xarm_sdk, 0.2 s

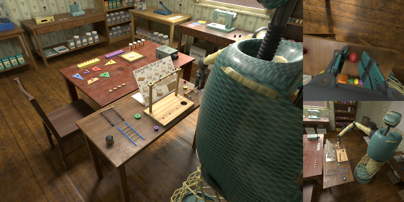R 632 -700 29, 0 0 -100, -99 12 0, 41. Base. Camera -87 604 977, 56 -55 -62, -70 -72 0
arm.set_servo_cartesian([632.4, -700.2, 28.7, -179.8, 0.3, -96.9])
arm.set_gripper_position(313)
base.move(0.0, 0.0, 0.0)

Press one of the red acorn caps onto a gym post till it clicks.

arm.set_servo_cartesian([631.2, -700.3, 21.4, -179.6, 0.1, -96.9])
